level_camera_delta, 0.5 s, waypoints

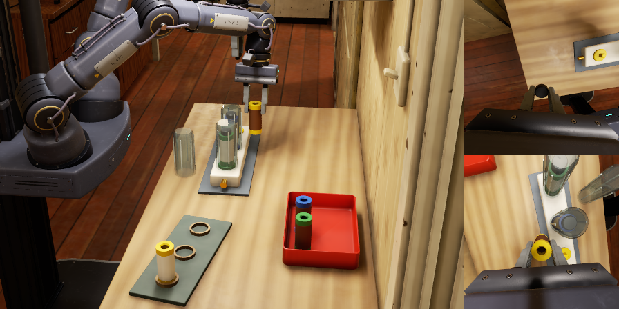R 53 691 1616, -5 98 -19, -97 0 24, 35. L 9 627 1916, -1 100 0, -39 0 -92, 26. Base. Camera 839, -1 46 89, 100 1 0

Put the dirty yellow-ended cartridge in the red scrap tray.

R581511319500462499466 L500500500500500500474 B500500500
